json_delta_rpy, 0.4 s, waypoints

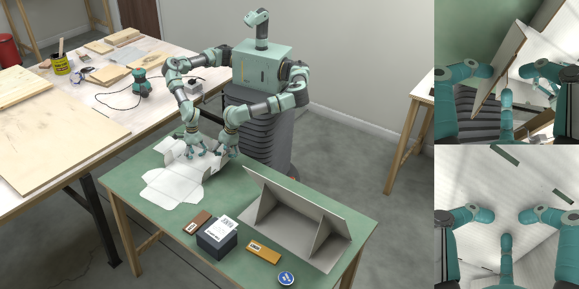R 556 -94 3, 8 5 -100, -100 3 -8, 36, tips 0 -26 132, 22 13 131, -23 13 133. L 573 98 108, 0 -24 -97, 85 -52 13, 38, tips 0 26 133, 24 -14 133, -23 -13 133. Base. Camera 1721 837 1236, -65 -44 -62, -53 85 -4

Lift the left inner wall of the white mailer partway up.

{"right": {"position": {"x": -4.8, "y": 0.8, "z": -20.6}, "rotation": {"roll": 0.6, "pitch": 0.1, "yaw": -0.1}, "grip": 0.39, "thumb": {"thumb_x": 0.0, "thumb_y": -0.2, "thumb_z": 0.6}, "index": {"index_x": 11.1, "index_y": 12.6, "index_z": 10.0}, "middle": {"middle_x": -9.5, "middle_y": 5.0, "middle_z": 5.0}}, "left": {"position": {"x": -1.5, "y": -74.1, "z": 28.3}, "rotation": {"roll": -11.8, "pitch": 0.6, "yaw": -0.1}, "thumb": {"thumb_x": 0.0, "thumb_y": -0.1, "thumb_z": -0.4}, "index": {"index_x": -2.2, "index_y": 1.1, "index_z": -1.2}, "middle": {"middle_x": -0.3, "middle_y": -0.1, "middle_z": 0.1}}}
